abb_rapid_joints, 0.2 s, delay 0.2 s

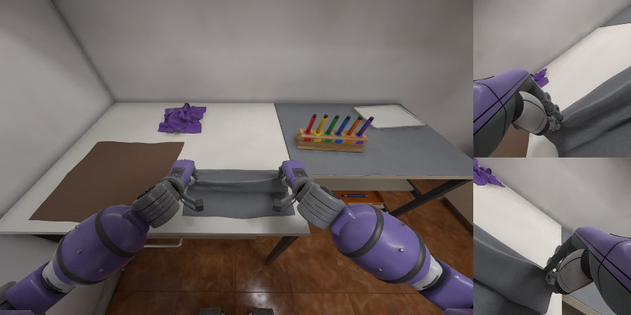R joints 35 45 -42 129 -8 -69 62, 466 -160 866, 34 -1 -94, 94 -1 34, 0, tips 16 47 121, 22 56 125, 4 54 124, -12 50 122. L joints 32 41 -39 129 -9 -68 56, 467 151 867, 35 0 -94, -94 1 -35, 0, tips 14 -39 125, 24 -48 125, 6 -50 125, -10 -43 56. Torso joints 446. Base. Head 0 49. Camera 158 0 1327, 66 0 -75, 0 -100 0
T_ROB_R: MoveAbsJ [34.8,45.3,-42.3,129.0,-8.3,-68.9,61.6], vmax, fine, tool0;
T_ROB_R: g_MoveTo 0.0;
T_ROB_R: Set_thumb [15.9,46.9,121.1];
T_ROB_R: Set_index [22.2,56.5,125.4];
T_ROB_R: Set_middle [4.0,54.2,124.2];
T_ROB_R: Set_ring [-12.3,49.8,121.8];
T_ROB_L: MoveAbsJ [32.4,41.3,-38.9,128.7,-8.5,-68.5,56.5], vmax, fine, tool0;
T_ROB_L: g_MoveTo 0.0;
T_ROB_L: Set_thumb [13.8,-39.2,125.1];
T_ROB_L: Set_index [23.6,-48.0,124.9];
T_ROB_L: Set_middle [6.3,-49.6,125.1];
T_ROB_L: Set_ring [-9.8,-42.5,55.7];
Set_torso [445.6];
Set_base [0.0,0.0,0.0];
Set_head [0.1,48.7];

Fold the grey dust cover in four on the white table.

T_ROB_R: MoveAbsJ [27.5,45.6,-43.2,128.6,-18.6,-64.2,66.5], vmax, fine, tool0;
T_ROB_R: Set_thumb [21.6,80.6,98.8];
T_ROB_R: Set_index [18.8,29.5,111.2];
T_ROB_R: Set_middle [4.9,42.2,117.9];
T_ROB_R: Set_ring [-12.3,50.5,121.8];
T_ROB_L: MoveAbsJ [25.6,42.3,-40.5,128.3,-18.4,-63.2,62.1], vmax, fine, tool0;
T_ROB_L: Set_thumb [21.9,-87.4,94.6];
T_ROB_L: Set_index [17.0,-27.3,113.8];
T_ROB_L: Set_middle [3.1,-28.7,110.2];
T_ROB_L: Set_ring [-9.8,-42.1,55.7];
Set_base [0.1,0.0,0.0];
